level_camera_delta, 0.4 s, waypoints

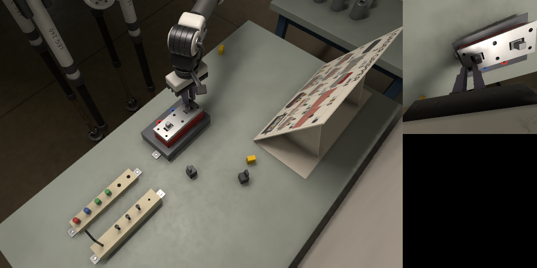R -50 717 541, 0 100 0, -76 0 -65, 15. Base. Camera 823, -1 87 50, 100 2 0

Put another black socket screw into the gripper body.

R489472475500480500511
